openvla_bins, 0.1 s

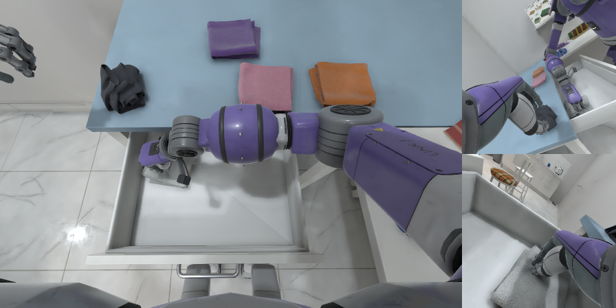R -198 41 572, -3 36 93, -100 -9 0, 0, tips 16 39 126, 23 54 127, 3 52 126, -12 47 122. L -381 -143 343, 26 32 91, -96 22 19, 34, tips 15 -22 124, 21 -71 125, 4 -71 125, -12 -72 122. Base. Head 0 69. Camera 1250, 0 -36 -93

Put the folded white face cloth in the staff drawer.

128 128 128 128 128 128 19 127 112 132 129 139 130 128 137 129 128 135 128 128 128 128 128 128 128 91 128 128 128 128 128 128 128 128 128 128 128 128 128 128 128 128 128
